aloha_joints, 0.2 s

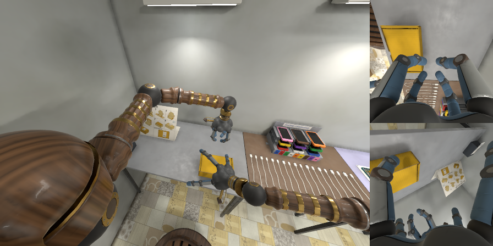R joints 47 77 -126 137 2 -41 68, 494 67 1014, 41 71 -57, 29 49 82, 195, tips 0 -110 179, 145 0 158, 0 110 179, -146 0 157. L joints 26 89 -101 88 88 -79 -59, 732 64 1038, 0 1 -100, 51 86 1, 40, tips 0 30 179, 29 0 179, 0 -30 179, -29 0 179. Torso joints 445. Base. Head 25 42. Camera 114 34 1696, 67 31 -67, 42 -91 0
[0.453, 1.552, -1.768, 1.536, 1.545, -1.379, -1.022, 0.20, 0.000, 0.030, 0.179, 0.029, 0.000, 0.179, 0.000, -0.030, 0.179, -0.029, 0.000, 0.179, 0.814, 1.336, -2.204, 2.385, 0.033, -0.724, 1.186, 1.00, 0.000, -0.110, 0.179, 0.145, 0.000, 0.158, 0.000, 0.110, 0.179, -0.146, 0.000, 0.157, 0.445, 0.000, 0.000, 0.000, 0.437, 0.734]

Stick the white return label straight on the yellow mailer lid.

[0.428, 1.546, -1.763, 1.515, 1.543, -1.384, -1.015, 0.20, 0.000, 0.030, 0.179, 0.030, 0.000, 0.179, 0.000, -0.030, 0.179, -0.030, 0.000, 0.179, 0.814, 1.336, -2.204, 2.385, 0.034, -0.723, 1.187, 1.00, 0.000, -0.109, 0.179, 0.146, 0.000, 0.158, 0.000, 0.110, 0.179, -0.146, 0.000, 0.157, 0.444, -0.002, 0.014, -0.003, 0.437, 0.734]
